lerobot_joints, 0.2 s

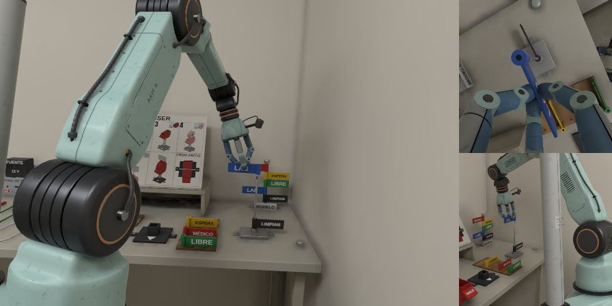R joints -17 20 85 -24 66 -129, 523 78 227, 13 -29 -95, -90 37 -24, 0, tips 0 -7 145, 8 5 146, -6 1 144. Torso joints 221. Base. Camera -239 -379 407, 82 55 -16, 56 -83 4
{"j1.pos": -17.4, "j2.pos": 19.8, "j3.pos": 84.7, "j4.pos": -23.7, "j5.pos": 65.7, "j6.pos": -129.1, "grip.pos": 0, "thumb_x.pos": 0.0, "thumb_y.pos": -7.1, "thumb_z.pos": 144.8, "index_x.pos": 8.2, "index_y.pos": 5.3, "index_z.pos": 146.2, "middle_x.pos": -6.0, "middle_y.pos": 1.0, "middle_z.pos": 144.3, "t1.pos": 220.9, "forward.pos": 0.0, "left.pos": 0.0, "turn_left.pos": 0.0}

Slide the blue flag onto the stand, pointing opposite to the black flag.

{"j1.pos": -17.3, "j2.pos": 19.4, "j3.pos": 85.6, "j4.pos": -23.4, "j5.pos": 65.3, "j6.pos": -130.1, "grip.pos": 15, "thumb_x.pos": 0.0, "thumb_y.pos": 11.8, "thumb_z.pos": 132.8, "index_x.pos": -19.3, "index_y.pos": -11.7, "index_z.pos": 124.2, "middle_x.pos": 19.0, "middle_y.pos": -10.5, "middle_z.pos": 124.4, "t1.pos": 220.9, "forward.pos": -0.1, "left.pos": 0.1, "turn_left.pos": 0.0}
